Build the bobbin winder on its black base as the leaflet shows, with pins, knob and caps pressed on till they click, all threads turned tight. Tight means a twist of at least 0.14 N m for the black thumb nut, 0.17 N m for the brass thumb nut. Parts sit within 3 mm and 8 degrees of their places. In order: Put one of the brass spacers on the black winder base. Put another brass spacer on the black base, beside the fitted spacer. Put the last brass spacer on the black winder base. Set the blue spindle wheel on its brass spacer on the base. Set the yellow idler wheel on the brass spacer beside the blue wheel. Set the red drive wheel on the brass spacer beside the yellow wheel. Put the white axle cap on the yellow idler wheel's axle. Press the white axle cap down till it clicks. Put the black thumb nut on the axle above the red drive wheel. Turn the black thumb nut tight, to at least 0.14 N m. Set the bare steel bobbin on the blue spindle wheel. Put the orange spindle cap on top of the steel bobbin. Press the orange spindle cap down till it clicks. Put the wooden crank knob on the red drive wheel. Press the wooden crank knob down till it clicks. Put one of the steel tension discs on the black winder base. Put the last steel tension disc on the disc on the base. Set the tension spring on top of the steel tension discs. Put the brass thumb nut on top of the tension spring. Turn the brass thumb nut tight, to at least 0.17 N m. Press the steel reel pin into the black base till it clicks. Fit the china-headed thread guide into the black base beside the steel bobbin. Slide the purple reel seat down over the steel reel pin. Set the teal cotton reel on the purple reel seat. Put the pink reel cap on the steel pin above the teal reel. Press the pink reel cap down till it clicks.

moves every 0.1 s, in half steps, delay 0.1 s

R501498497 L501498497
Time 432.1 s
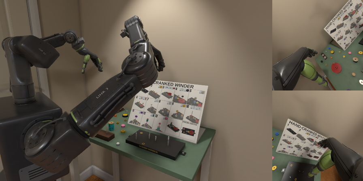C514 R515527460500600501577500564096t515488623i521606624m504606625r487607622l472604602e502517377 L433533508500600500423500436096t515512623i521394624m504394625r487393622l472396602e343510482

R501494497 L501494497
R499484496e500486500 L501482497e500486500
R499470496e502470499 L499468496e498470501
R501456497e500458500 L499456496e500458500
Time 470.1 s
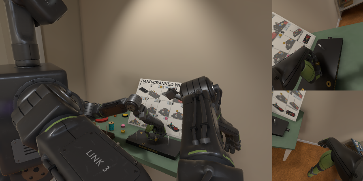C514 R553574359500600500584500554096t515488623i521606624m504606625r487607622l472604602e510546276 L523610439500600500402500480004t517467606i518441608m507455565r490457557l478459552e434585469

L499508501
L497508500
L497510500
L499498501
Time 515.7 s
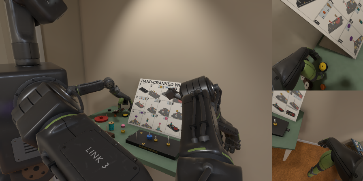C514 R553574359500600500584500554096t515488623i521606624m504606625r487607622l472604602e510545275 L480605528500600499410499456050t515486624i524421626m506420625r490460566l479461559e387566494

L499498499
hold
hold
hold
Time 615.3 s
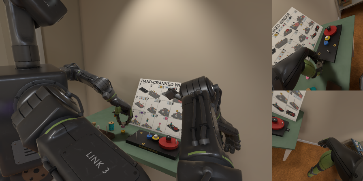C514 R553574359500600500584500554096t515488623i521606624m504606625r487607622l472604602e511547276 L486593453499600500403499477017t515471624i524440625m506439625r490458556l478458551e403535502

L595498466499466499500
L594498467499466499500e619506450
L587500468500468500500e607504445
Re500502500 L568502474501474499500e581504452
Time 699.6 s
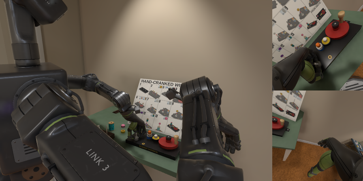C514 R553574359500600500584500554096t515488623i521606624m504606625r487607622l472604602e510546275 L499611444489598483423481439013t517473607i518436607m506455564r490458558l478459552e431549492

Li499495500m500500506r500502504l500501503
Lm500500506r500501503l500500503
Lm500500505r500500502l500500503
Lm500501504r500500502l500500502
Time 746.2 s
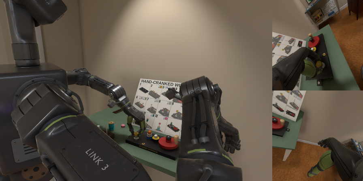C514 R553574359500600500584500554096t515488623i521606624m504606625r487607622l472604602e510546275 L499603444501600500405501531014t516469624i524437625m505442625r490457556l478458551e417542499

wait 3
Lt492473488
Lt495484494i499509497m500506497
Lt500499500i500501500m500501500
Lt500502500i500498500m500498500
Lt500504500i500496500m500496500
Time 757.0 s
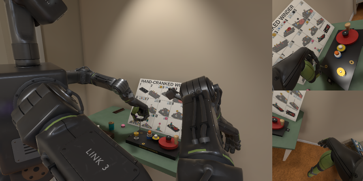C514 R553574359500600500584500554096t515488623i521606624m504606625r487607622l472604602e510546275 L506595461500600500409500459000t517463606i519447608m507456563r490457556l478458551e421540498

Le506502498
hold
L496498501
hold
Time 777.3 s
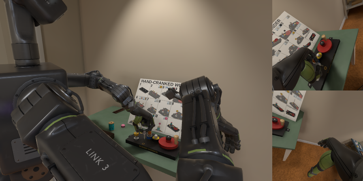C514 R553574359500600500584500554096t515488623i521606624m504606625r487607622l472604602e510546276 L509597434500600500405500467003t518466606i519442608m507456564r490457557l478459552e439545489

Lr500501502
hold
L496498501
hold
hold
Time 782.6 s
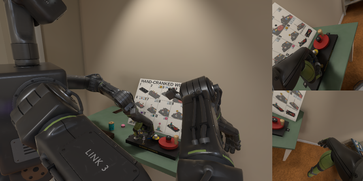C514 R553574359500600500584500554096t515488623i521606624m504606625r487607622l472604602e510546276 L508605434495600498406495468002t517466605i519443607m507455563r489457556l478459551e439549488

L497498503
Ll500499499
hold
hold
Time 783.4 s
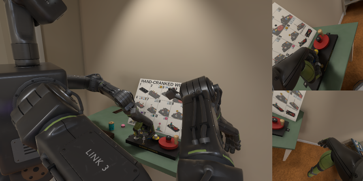C514 R553574359500600500584500554096t515488623i521606624m504606625r487607622l472604602e510546276 L508605434494600498406494468001t516465606i522444607m507455563r489457556l478458551e439549488

L493514504i503523483
L493518504t504476486
L491520502500500503500t504477487
L491522502
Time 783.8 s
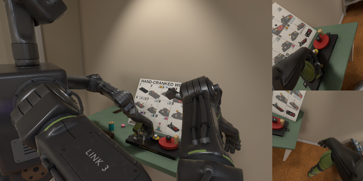C514 R553574359500600500584500554096t515488623i521606624m504606625r487607622l472604602e510546276 L508606434496600498405495468000t518465604i519444606m507455563r489457556l478459551e439549488

L491524502
L491524502t503477486i505522485l500499499
L491526502
hold
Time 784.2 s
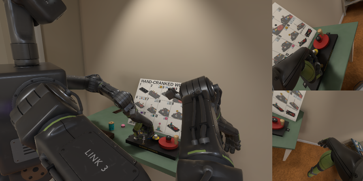C514 R553574359500600500584500554096t515488623i521606624m504606625r487607622l472604602e510546276 L508606434496600498405495468000t519465604i519444606m507455563r489457556l478458551e439550488

L490526504
hold
hold
hold
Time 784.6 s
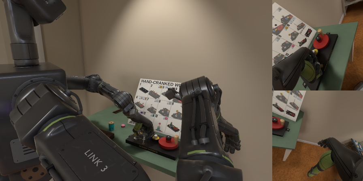C514 R553574359500600500584500554096t515488623i521606624m504606625r487607622l472604602e510546276 L508606434496600498405495468000t519464603i519443605m507455563r489457556l478458551e438550488

L490528504
L490532504
hold
L491532505t502478488i505523487
L493534507
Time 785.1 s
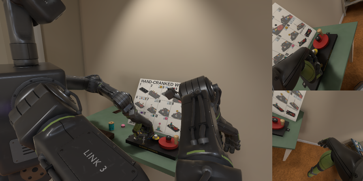C514 R552574359500600500584500554096t515488623i521606624m504606625r487607622l472604602e510546276 L508606434497600498405496468000t519464603i519443605m507455563r489457556l478458551e438550488

L491536505
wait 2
L493528507
L493520507
L493512507
L494504505t501482491i504518491
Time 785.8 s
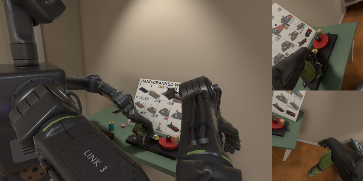C514 R553574359500600500584500554096t515488623i521606624m504606625r487607622l472604602e510546276 L507606434496600498405496468000t519464604i519443605m507455563r489457556l478458551e438550488

L494502505t500494497i501507497
Lt500501499i500500499
Lt500503500i500498499
Lt500504500i500497499
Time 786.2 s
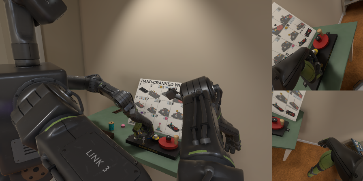C514 R553574359500600500584500554096t515488623i521606624m504606625r487607622l472604602e510546276 L507606434495600498405494468001t519465605i519442606m507455563r489457556l478458551e439550488

hold
Lt500502500
Lt499500499i499498500m500500502r500501501l500501501
Lt499501500i499497501m500501506r500500503l501503503
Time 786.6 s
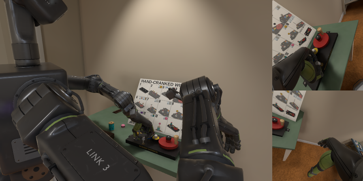C514 R553574359500600500584500554096t515488623i521606624m504606625r487607622l472604602e510546276 L507607434494600498406493468007t520469605i519439605m507455563r489457556l478458551e438550488

Lt498501501i499497502r500501504l501503504
L497498500t499501502m499500506r501503505l501501504
Lm499500503r500502506l501500503
Lm500500503
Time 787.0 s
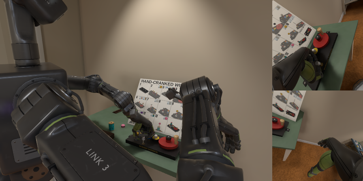C514 R553574359500600500584500554096t515488623i521606624m504606625r487607622l472604602e510546276 L507606434494600498406493468009t518470605i518436607m507457569r490458560l478461554e438550488

L499496501m500500504r500500502l500500502
L499484501m500500504r500500501
L497468505t499506500i499494500m500499505r500500501l500500502
L480460520500502497500t497513501i498486500m500499503
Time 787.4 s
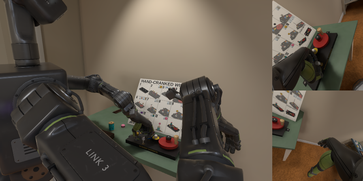C514 R553574359500600500584500554096t515488623i521606624m504606625r487607622l472604602e510546276 L507605434494600498406493468009t518470606i518436607m506457573r490460564l478460557e438550488

L461460535t497511501m500499501r500500501
L440474553500502494500t498508500m500500499l501500501e425476542
L427490565502504493500t500503500
L420498569502504493500t501502500
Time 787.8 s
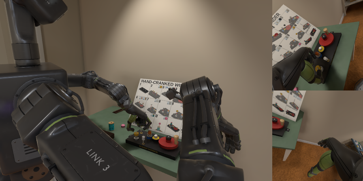C514 R553574359500600500584500554096t515488623i521606624m504606625r487607622l472604602e510546276 L500598441496600498405496469028t515482607i516423607m506456575r490460566l478460559e429545495

L416500565502504496500
L415498557
L411500553500502500500
L409500551500504500500
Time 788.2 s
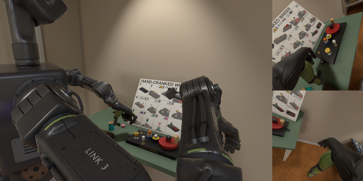C514 R553574359500600500584500554096t515488623i521606624m504606625r487607622l472604602e510546275 L482598455500600500404500471030t516484607i516422607m506456575r490460566l479461559e402543502

L408498550500504500500
L408498550500504500500
L408500550
L408500550500502500500
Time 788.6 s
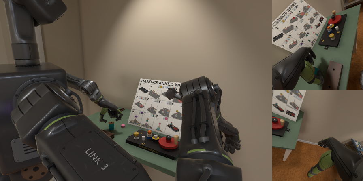C514 R553574359500600500584500554096t515488623i521606624m504606625r487607622l472604602e510546276 L463598466500600500403500474030t516484607i516422607m506456574r490460566l479461559e373538499

L409498549500504500500
L409498549e390466424
L407500546501502501500
L404500540500504500500
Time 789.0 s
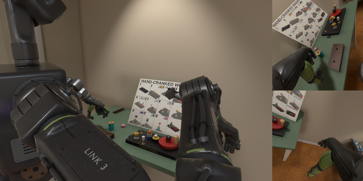C514 R553574359500600500584500554096t515488623i521606624m504606625r487607622l472604602e510546276 L443598477501600500403501476030t516484607i516422607m506456574r490460566l479461559e346530485

L403500535499504501500
L402498534500504503500e445444417
L405502531501504501500e459454424
L415522528e471472443
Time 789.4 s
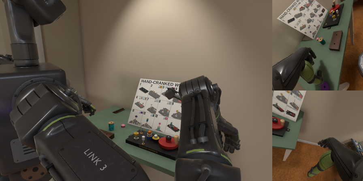C514 R553573359500600500584500554096t515488623i521606624m504606625r487607622l472604602e510546276 L422598485500600499402500479030t516484607i516422607m506456574r490460566l479461559e331519467

L432546523500504500500
L461556513
L488554505
L500532500
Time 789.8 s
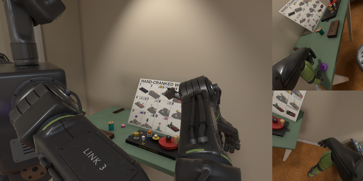C514 R552573359500600500584500554096t515488623i521606624m504606625r487607622l472604602e510545275 L407607490501600500402501480030t516484607i516422607m506456574r490460566l479461559e327517460

L501510499
hold
L501498499
hold
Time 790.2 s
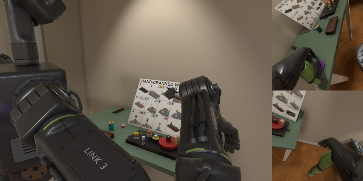C514 R553574359500600500584500554096t515488623i521606624m504606625r487607622l472604602e510545276 L407611490500600500402500481030t516484607i516422607m506456574r490460566l479461559e328518462

hold
L503500500
hold
L503498500
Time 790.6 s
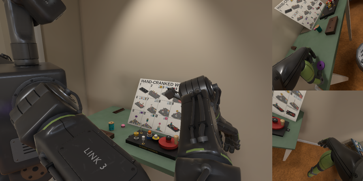C514 R553574359500600500584500554096t515488623i521606624m504606625r487607622l472604602e510545276 L407611490500600500402500481030t516484607i516422607m506456574r490460566l479461559e329518462

L503498500
hold
hold
L501502501
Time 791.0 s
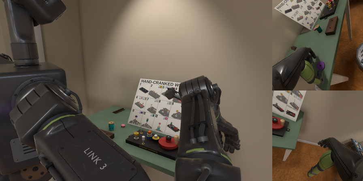C514 R553574359500600500584500554096t515488623i521606624m504606625r487607622l472604602e510545275 L408611490500600500402500481030t516484607i516422607m506456574r490460566l479461559e329517463

L501506501
L500508500
L500510500
L500510500
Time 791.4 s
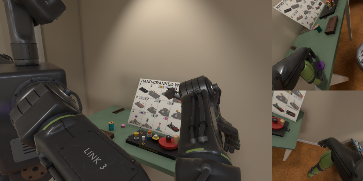C514 R553574359500600500584500554096t515488623i521606624m504606625r487607622l472604602e510545275 L408612490500600500402500481030t516484607i516422607m506456574r490460566l479461559e329518464

L500510500
L501510501
L501510501
L500510500
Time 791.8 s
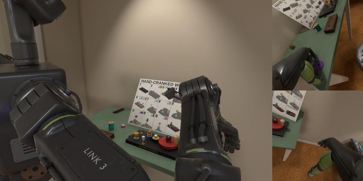C514 R553574359500600500584500554096t515488623i521606624m504606625r487607622l472604602e510545276 L408615490500600500402500481030t516484607i516422607m506456574r490460566l479461559e330518465

L500510500
L500510500
L500510500
L500510500
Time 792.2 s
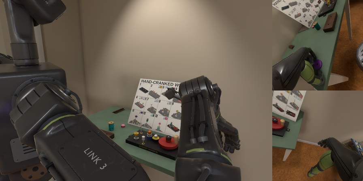C514 R553574359500600500584500554096t515488623i521606624m504606625r487607622l472604602e510545275 L408617490500600500402500481030t516484607i516422607m506456574r490460566l479461559e331519467

L500498500
L501498501
hold
hold
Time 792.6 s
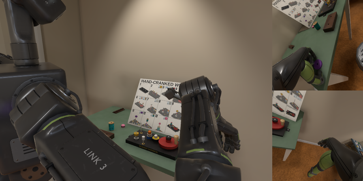C514 R553574359500600500584500554096t515488623i521606624m504606625r487607622l472604602e510546275 L408617490500600500402500481030t516484607i516422607m506456574r490460566l479461559e331519467

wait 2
Lt500495499i500505500
hold
Li501505500
Lt501496500i501505500
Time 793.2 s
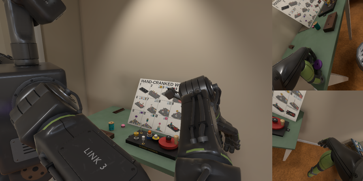C514 R553574359500600500584500554096t515488623i521606624m504606625r487607622l472604602e510545275 L408617490500600500402500481025t516481606i516425607m506456574r490460566l479461559e331519467

Li501505500
Li500505500
Li500505500
L500500500i499500500
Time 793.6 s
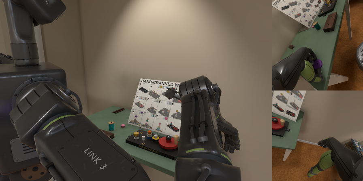C514 R553574359500600500584500554096t515488623i521606624m504606625r487607622l472604602e510545276 L408617490500600500402500481018t517477606i517432607m506456574r490460566l479461559e331519467

Lt500499499i500501499m500500499
L500502500t500497499i501502499m500500497r500500497l500500497
hold
L500502500t500497499i501504499m500500497r500500497
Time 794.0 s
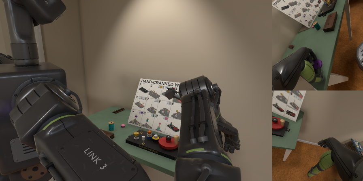C514 R553574359500600500584500554096t515488623i521606624m504606625r487607622l472604602e510545276 L408617490500600500402500481017t517476606i517432607m506456573r490460564l479460557e331519467

L500504500m500500497r500500497l501499498
Li500505499m500500497l501499498
L500502500m500500497r500500497l500499498
Lm500500497r500500497l500500498
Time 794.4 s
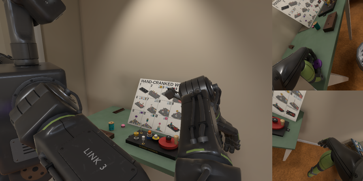C514 R553574359500600500584500554096t515488623i521606624m504606625r487607622l472604602e510545276 L408617490500600500402500481017t517476606i517432607m506456569r490460561l479460555e331519467

hold
Lm500500497r500499498l500499498
hold
hold
L500484500m500499499r500498499
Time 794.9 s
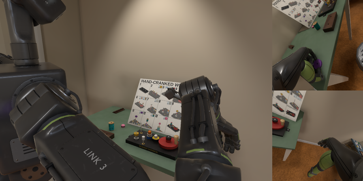C514 R553574359500600500584500554096t515488623i521606624m504606625r487607622l472604602e510545275 L408617490500600500402500481017t517476606i517432607m506456565r490459558l478458552e331519467

L504468499
L523456496500498500500
L545450490500496500500e500498500
L572462479500496500500e505532517
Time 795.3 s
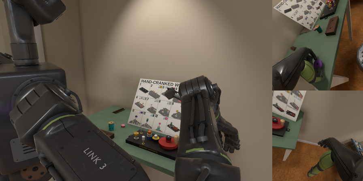C514 R552573359500600500584500554096t515488623i521606624m504606625r487607622l472604602e510545276 L411610489500600500402500480017t517476606i517432608m506455564r490457557l478458552e330517465

L593478476500494500500e520558544
L602484476500492500500e542562565
L603484478500490500500e561550577
L602484476500490500500e577540584
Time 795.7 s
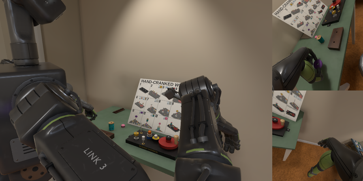C514 R553573359500600500584500554096t515488623i521606624m504606625r487607622l472604602e510545275 L430605484500600500403500476017t517476606i517432608m506455564r490457557l478458552e335527473

L602486473500492500500
L602486473500492500500
L601486475500492500500
L601484475499492499500
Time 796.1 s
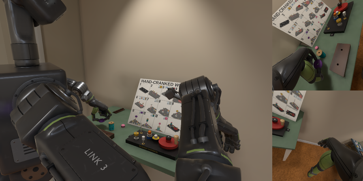C514 R553574359500600500584500554096t515488623i521606624m504606625r487607622l472604602e510546276 L452602479499600500405499470017t517476606i517432608m506455564r490457557l478458552e355533491

L601484472499492499500e629504546
L601486472500492500500e631498536
L601486475501492499500
L599486473500492500500
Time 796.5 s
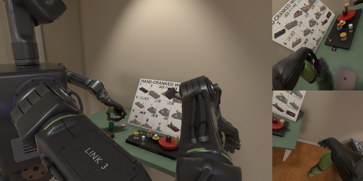C514 R553574359500600500584500554096t515488623i521606624m504606625r487607622l472604602e510545276 L474599473500600500407500464017t517476606i517432608m506455564r490457557l478458552e383535501

L598484472500492500500
L599484473501492499500
L595484474501492499500
L579488478500494500500
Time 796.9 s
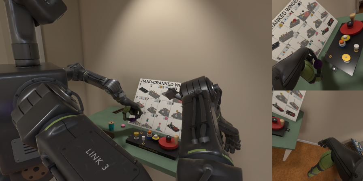C514 R553574359500600500584500554096t515488623i521606624m504606625r487607622l472604602e510546276 L496596467499600500409500458017t517476606i517432608m506455564r490457557l478458552e409535502

L560490484500496500500e566494481
L530492492
hold
L497498503500500497500
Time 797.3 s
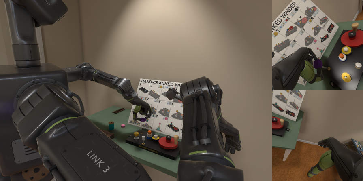C514 R553574359500600500584500554096t515488623i521606624m504606625r487607622l472604602e510546276 L507595464499600500410499456017t517476606i517432608m506455564r490457557l478458552e423534498

hold
L497500500
hold
hold
hold
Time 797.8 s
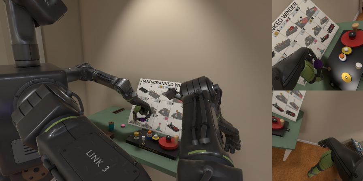C514 R553574359500600500584500554096t515488623i521606624m504606625r487607622l472604602e510546276 L507595464500600500410500456017t517476606i517432608m506455564r490457557l478458552e423535498

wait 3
L496498501
hold
L496498501
hold
hold
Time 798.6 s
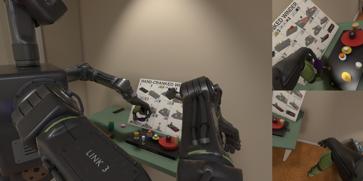C514 R553574359500600500584500554096t515488623i521606624m504606625r487607622l472604602e510546276 L507595464500600500410500456017t517476606i517432608m506455564r490457557l478458552e422535498

L497498500
hold
Lt499498499
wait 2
L496498498
L495498494497500500500
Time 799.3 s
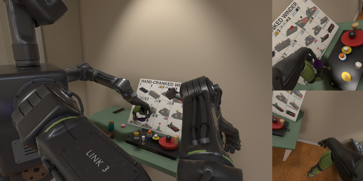C514 R553574359500600500584500554096t515488623i521606624m504606625r487607622l472604602e510546276 L507595464500600500410500456017t517476607i517432608m506455564r490457557l478458552e422535498

L495500491494500500500
L495502491494500500500
L495500491496500498500
L495500491496500498500
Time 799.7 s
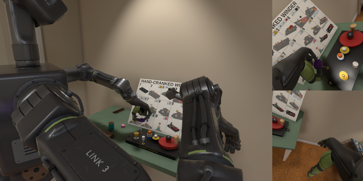C514 R553574359500600500584500554096t515488623i521606624m504606625r487607622l472604602e510546276 L506595463500600497410499456017t517476607i517432608m506455564r490457557l478458552e422535498

L493500493496500498500
L493500493494498500500
L493502493
L495504494497500500500
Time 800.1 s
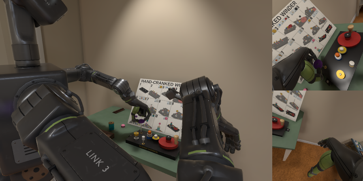C514 R553574359500600500584500554096t515488623i521606624m504606625r487607622l472604602e510546276 L506596461501600494410498456017t517476607i517432608m506455564r490457557l478458552e421536499

L497506497
L499506499
hold
L497498500
